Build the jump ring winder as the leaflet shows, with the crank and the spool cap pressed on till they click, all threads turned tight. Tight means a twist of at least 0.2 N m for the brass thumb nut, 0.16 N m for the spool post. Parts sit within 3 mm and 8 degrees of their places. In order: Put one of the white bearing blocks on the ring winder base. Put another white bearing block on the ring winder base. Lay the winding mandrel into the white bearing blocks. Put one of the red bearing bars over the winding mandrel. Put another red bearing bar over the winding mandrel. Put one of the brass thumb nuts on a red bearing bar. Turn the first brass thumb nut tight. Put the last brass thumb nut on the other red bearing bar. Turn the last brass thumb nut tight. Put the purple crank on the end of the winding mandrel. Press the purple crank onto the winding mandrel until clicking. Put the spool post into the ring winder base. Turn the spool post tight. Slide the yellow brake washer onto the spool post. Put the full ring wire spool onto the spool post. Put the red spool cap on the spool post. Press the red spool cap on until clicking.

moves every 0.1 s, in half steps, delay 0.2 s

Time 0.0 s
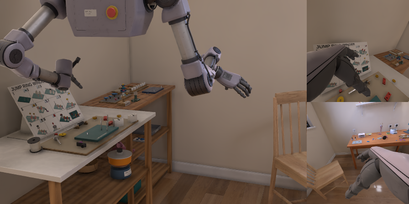C513 R596589695541574554582497443096t515488623i526605624m505606625r484606622l460602603e538563603 L393581702532569565580518443096t515512623i526395624m505394625r484394622l460398603e364531587

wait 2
Rr501490501l500498501
Rr504458494l505476507
Rr505437467l511447495
Rr503450447l512440467
Rr501479458l507463454
Rr500497480l501490466
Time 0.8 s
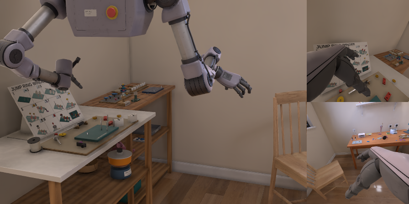C513 R596589695541574554582497443096t515488623i526605624m505606625r488561613l466574609e538563603 L393581702532569565580517443096t515512623i526395624m505394625r484394622l460398603e364531587

Rr500499493l499502485
Rr500500495l500501494
B500499501
B499498505
